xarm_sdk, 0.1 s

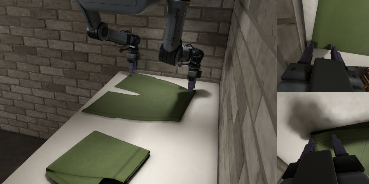R 421 -258 38, 0 0 -100, -100 0 0, 55. L 535 179 43, 0 0 -100, -100 -1 0, 54. Base. Camera -977 -507 658, 83 35 -43, 40 -91 3
right.set_servo_cartesian([420.7, -257.7, 38.4, 179.8, 0.2, -89.8])
right.set_gripper_position(498)
left.set_servo_cartesian([535.1, 179.4, 43.1, 179.8, -0.2, -89.7])
left.set_gripper_position(490)
base.move(0.0, 0.0, 0.0)

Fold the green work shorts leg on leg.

right.set_servo_cartesian([421.5, -257.6, 27.6, 179.9, 0.2, -89.8])
left.set_servo_cartesian([536.0, 179.2, 29.8, 179.9, -0.2, -89.7])
base.move(0.0, 0.1, 0.0)
